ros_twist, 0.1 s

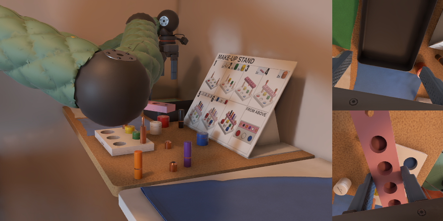R 627 -181 146, 0 0 -100, -85 -53 0, 42. L 859 174 174, 0 0 -100, 0 -100 0, 110. Base. Camera 282 -1177 354, 38 90 -22, 92 -39 0

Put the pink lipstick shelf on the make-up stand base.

right_twist: {linear: {x: -0.005, y: 0.093, z: -0.001}, angular: {x: 0.00, y: 0.02, z: -0.64}}
right_gripper: {position: 0.035}
left_twist: {linear: {x: 0.000, y: 0.000, z: 0.000}, angular: {x: 0.00, y: 0.00, z: 0.00}}
left_gripper: {position: 0.110}
cmd_vel: {linear: {x: 0.000, y: 0.000}, angular: {z: 0.00}}
